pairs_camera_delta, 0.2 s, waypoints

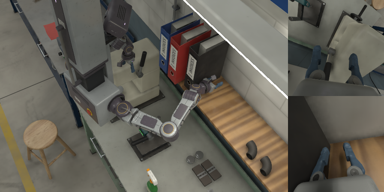R 402 -82 1810, 76 -32 56, 61 64 -47, 36. L -95 -179 2011, 0 60 80, -68 -59 44, 72. Base. Camera 2021, 0 -60 -80

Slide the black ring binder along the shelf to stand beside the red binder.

R: position x=-3 y=-5 z=+4 rotation rx=-0.1 ry=+0.2 rz=+0.2 grip=+1 | L: position x=+0 y=+0 z=+0 | base forward=+0 left=+0 turn_left=+0.0
